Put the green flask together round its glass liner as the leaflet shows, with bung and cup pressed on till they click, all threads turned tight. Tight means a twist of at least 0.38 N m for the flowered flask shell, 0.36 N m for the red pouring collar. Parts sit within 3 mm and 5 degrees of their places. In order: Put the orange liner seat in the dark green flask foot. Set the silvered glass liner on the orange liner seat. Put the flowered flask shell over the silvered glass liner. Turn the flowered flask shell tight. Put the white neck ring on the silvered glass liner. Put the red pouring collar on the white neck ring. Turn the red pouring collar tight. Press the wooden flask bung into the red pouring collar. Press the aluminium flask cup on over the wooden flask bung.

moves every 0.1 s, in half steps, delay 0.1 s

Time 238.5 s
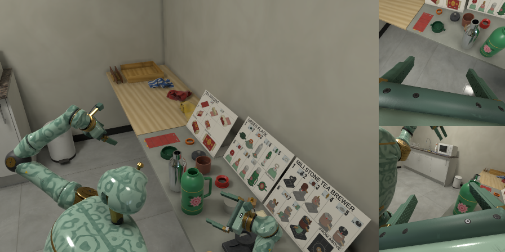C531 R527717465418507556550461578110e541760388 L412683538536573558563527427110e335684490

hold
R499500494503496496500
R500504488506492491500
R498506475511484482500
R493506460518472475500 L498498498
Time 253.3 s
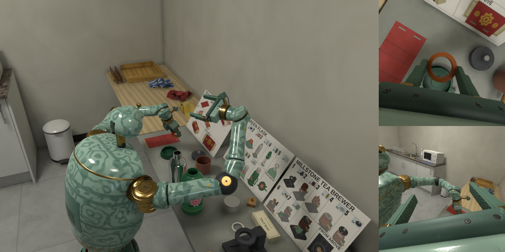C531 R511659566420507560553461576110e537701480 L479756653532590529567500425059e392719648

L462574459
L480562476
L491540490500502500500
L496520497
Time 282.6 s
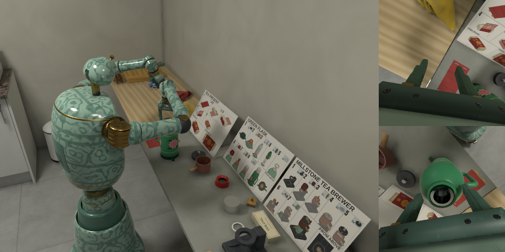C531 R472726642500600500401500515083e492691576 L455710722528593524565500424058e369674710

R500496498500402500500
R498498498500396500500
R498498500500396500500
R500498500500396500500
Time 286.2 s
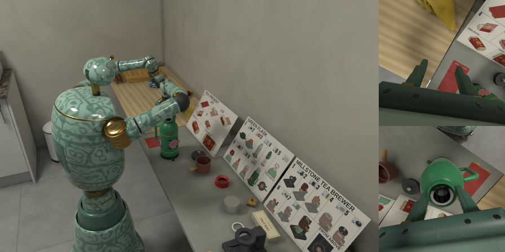C531 R472726643500600500410500544058e490660574 L455710722528593524565500424058e369674710

R498500500500502500490
R498500498500500500490
hold
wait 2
R498504500500516500500
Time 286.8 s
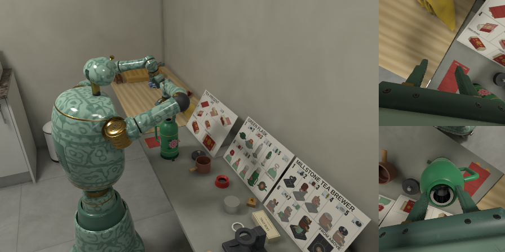C531 R472726643500600500410500544057e490660574 L455710722528593524565500424058e369674710

R500508500500536500500e507518497
R500508500500568500500e506520501
R500508500500594500500
R500510498500604500500
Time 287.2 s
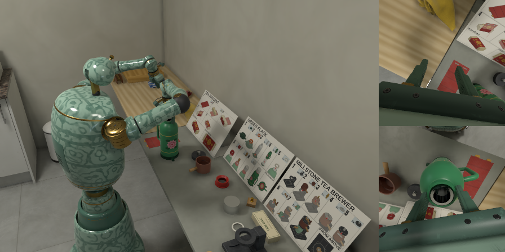C531 R472726643500600500427500568057e491662574 L455710722528593524565500424058e369674710

R500510498500606500500
R500508498500606500500
R500508498500608500500
R500508500500608500500
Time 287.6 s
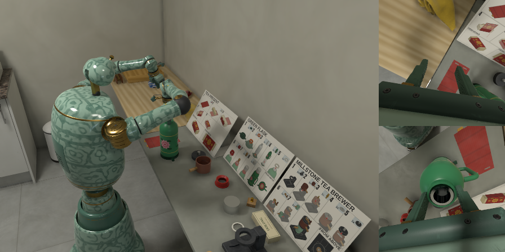C531 R472726643501600500508500600057e492664573 L455710722528593524565500424058e369674710

R500508500500608500500
R500508498502606500500
R500510498502606500500
R500508498500608500500
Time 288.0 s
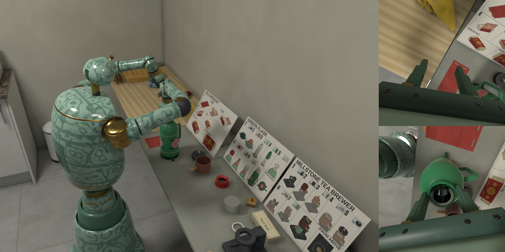C531 R472726642500600500571499570057e492666573 L455710722528593524565500424058e369674710

R500508500500608500500e506530499
R500510500500608500500
R500508498500606500500
R498508498500606500500
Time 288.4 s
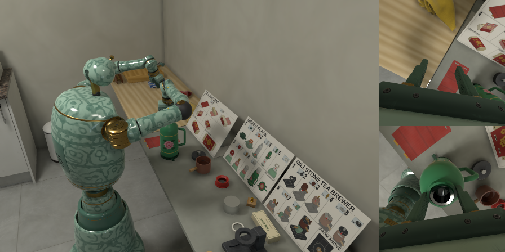C531 R472726642500600501600500495057e493671573 L455710722528593524565500424058e369674710

R498508500500606500500
R500508500500606500500
R500508500500606500500
R498508500500608502500
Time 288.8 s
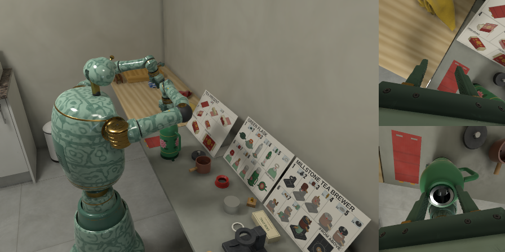C531 R472726642501600501566500425057e494675574 L455710722528593524565500424058e369674710

R498508500500608502500
R498508500500606500500
R498508500502606500500e500536502
R500508500502608500500e500540502
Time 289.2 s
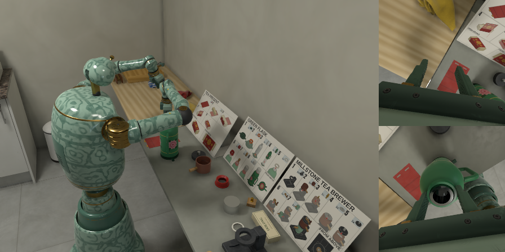C531 R472727642501600500490500400057e494679574 L455710722528593524565500424058e369674710

R500508500502608502500
R500508500502608500500
R500508500502608500500
R500510500500608500500
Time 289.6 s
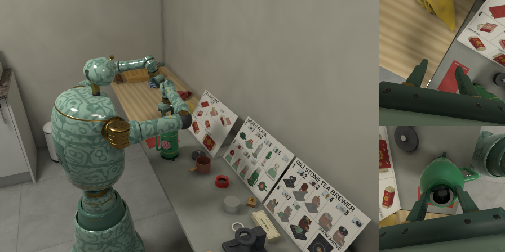C531 R472727642500600500421500439057e493685575 L455710722528593524565500424058e369674710

R500508500500602500500
R500506500500578500500
R500502500502548500500
R498502500502524500500
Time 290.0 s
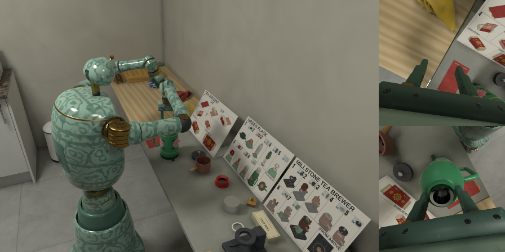C531 R472727642500600500401500511057e493691576 L455710722528593524565500424058e369674710

hold
R498502500500502500500
hold
R500502500500500500526
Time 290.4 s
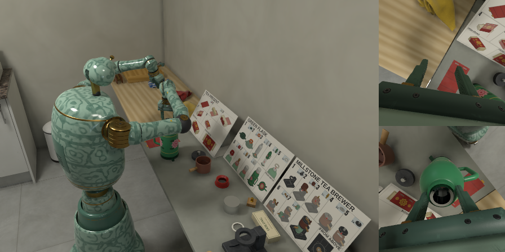C531 R472727642501600501402500518057e493691576 L455710722528593524565500424058e369674710

hold
hold
R498498500
R498498500500496500500
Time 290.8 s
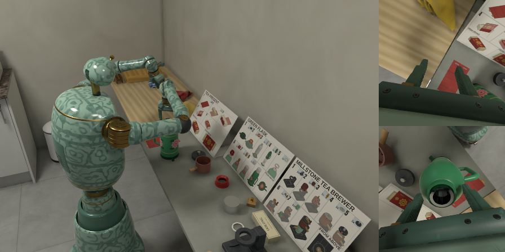C531 R472727642500600501402500518083e492691576 L455710722528593524565500424058e369674710

R500498500500470500500
R500498500500440500500
R500498498500418500500
R498498498500404500500
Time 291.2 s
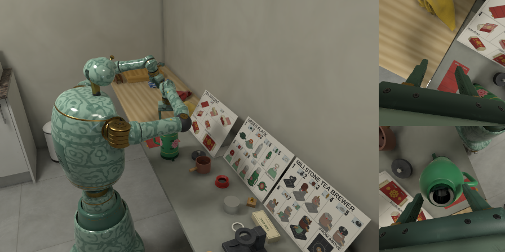C531 R472727643500600500401500486083e493689575 L455710722528593524565500424058e369674710

R498498498500398500500
R500498500500396500500e503480496
R500498500500396500500
R500500500500398498500
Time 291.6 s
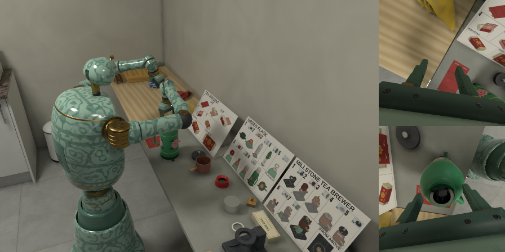C531 R472727643500600500440500420083e494684575 L455710722528593524565500424058e369674710

R500500498500398498500
R498498498500398500500
R498498500500398500500
R500498500500398500500
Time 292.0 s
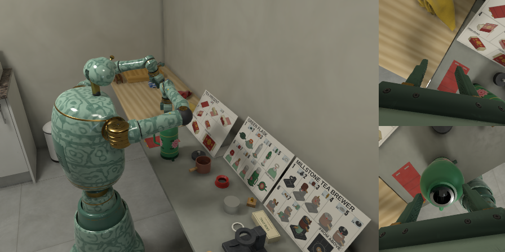C531 R472727643501600500524500403083e494677574 L455710722528593524565500424058e369674710

R500498498500398500500
R498498498500398500500
R498500498500396500500e498486502
R498498500500398500500
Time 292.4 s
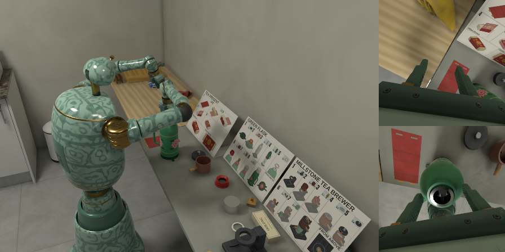C531 R472727642501600500580500441083e494673574 L455710722528593524565500424058e369674710

R500500500500398500500
R500498500500398500500
R500498498500398500500
R498498498500398500500
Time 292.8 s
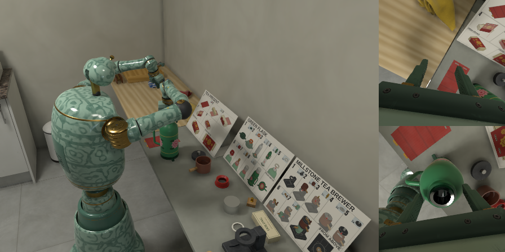C531 R472727643501600500599499515083e493670574 L455710722528593524565500424058e369674710

R498500498500398500500
R498500500500396500500
R500498500500396500500
R500498500500398500500e498492500
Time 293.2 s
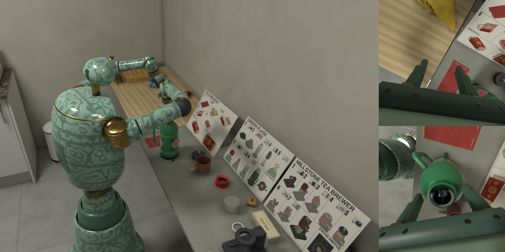C531 R472727643501600501559499581083e492666573 L455710722528593524565500424058e369674710

R500498500500398500500
R500500500500396500500
R498500498500398500500
R498498498500398500500
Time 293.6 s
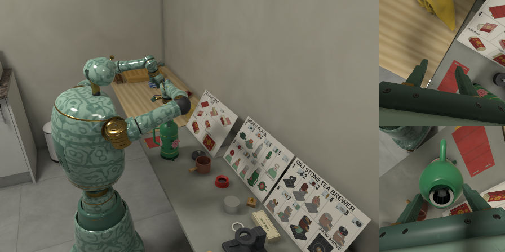C531 R472727643500600501483499599083e492664573 L455710722528593524565500424058e369674710

R500498498498398500500
R500498500498400500486
R498498500500412500500
R498500500500426500500
